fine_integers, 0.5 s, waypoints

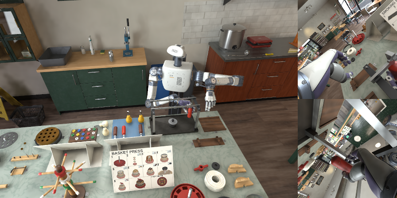R 471 173 205, 94 34 -1, -34 94 0, 28, tips 14 26 124, 24 69 125, 6 69 125, -10 43 56, -20 38 54. L 500 301 296, 26 2 -96, -96 -8 -26, 27, tips 15 -26 124, 24 -67 126, 7 -68 125, -10 -40 66, -21 -39 60. Base. Camera 1674 139 1274, -76 -21 -62, -24 97 -3
47060,17252,20538,-2666,15623,2719,2831,1425,2603,12380,2367,6919,12481,579,6950,12484,-1018,4292,5570,-2033,3806,5372,49981,30078,29593,-21598,19843,-2639,2673,1490,-2587,12446,2374,-6748,12568,675,-6773,12502,-967,-4031,6584,-2140,-3873,5968,0,0,0

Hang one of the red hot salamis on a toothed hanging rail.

46694,17148,19255,-2649,15693,2741,1377,1608,4885,11687,2266,5713,12175,544,5916,12154,-1056,4237,5590,-1950,3806,5409,49999,30093,29578,-21600,19841,-2636,2673,1493,-2597,12447,2372,-6754,12566,673,-6778,12498,-968,-4034,6599,-2067,-3863,5929,-9,16,2
